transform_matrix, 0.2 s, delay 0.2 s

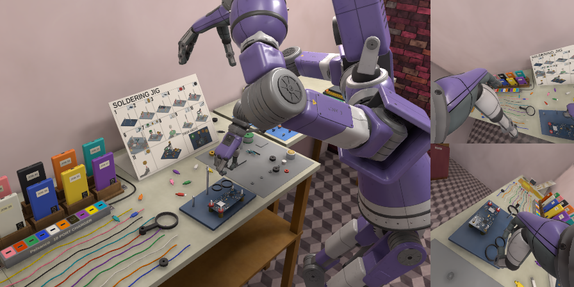R 431 -96 63, 1 1 -100, 49 87 1, 12, tips 18 28 106, 18 65 108, 7 44 74, -10 40 66. L 464 111 541, 0 0 -100, -100 0 0, 96, tips 15 12 123, 21 -106 124, 4 -106 125, -13 -107 122. Base. Camera 281 1041 877, 14 -84 -52, -98 -19 3
right matrix: -0.871 0.492 0.006 0.431 0.492 0.871 0.006 -0.096 -0.002 0.008 -1.000 0.063; gripper: 0.012; thumb: 0.018 0.028 0.106; index: 0.018 0.065 0.108; middle: 0.007 0.044 0.074; ring: -0.010 0.040 0.066
left matrix: -0.001 -1.000 0.001 0.464 -1.000 0.001 -0.004 0.111 0.004 -0.001 -1.000 0.541; gripper: 0.096; thumb: 0.015 0.012 0.123; index: 0.021 -0.106 0.124; middle: 0.004 -0.106 0.125; ring: -0.013 -0.107 0.122
base: 0.000 0.000 0.000

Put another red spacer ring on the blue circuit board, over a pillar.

right matrix: -0.820 0.572 0.004 0.450 0.572 0.820 0.006 -0.192 0.000 0.007 -1.000 0.048
left matrix: -0.001 -1.000 0.001 0.465 -1.000 0.001 -0.003 0.111 0.003 -0.001 -1.000 0.541
